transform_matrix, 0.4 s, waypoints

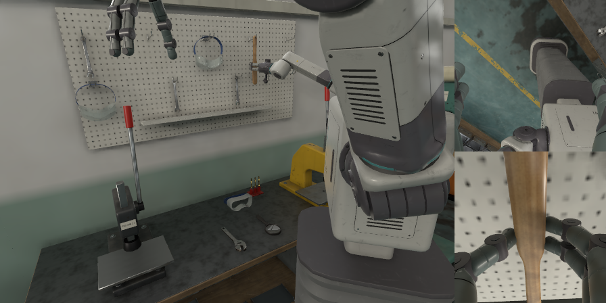R 438 -851 808, 71 -69 14, 70 71 -1, 24, tips 0 -21 144, 12 20 146, -12 20 146. L 406 256 825, 0 0 -100, 0 -100 0, 126, tips 0 75 145, 12 -74 147, -12 -74 147. Camera 147 653 781, 30 -90 -31, -95 -30 -5
right matrix: 0.095 0.700 0.708 0.438 -0.102 0.714 -0.692 -0.851 -0.990 -0.006 0.139 0.808; gripper: 0.024; thumb: 0.000 -0.021 0.144; index: 0.012 0.020 0.146; middle: -0.012 0.020 0.146
left matrix: 1.000 0.000 -0.002 0.406 0.000 -1.000 0.002 0.256 -0.002 -0.002 -1.000 0.825; gripper: 0.126; thumb: 0.000 0.075 0.145; index: 0.012 -0.074 0.147; middle: -0.012 -0.074 0.147

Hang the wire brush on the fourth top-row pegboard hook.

right matrix: 0.102 0.700 0.707 0.438 -0.106 0.714 -0.692 -0.850 -0.989 -0.004 0.146 0.809; gripper: 0.027; thumb: 0.000 -0.022 0.145; index: 0.012 0.021 0.146; middle: -0.012 0.021 0.146
left matrix: 1.000 0.000 -0.001 0.406 0.000 -1.000 0.000 0.257 -0.001 0.000 -1.000 0.825
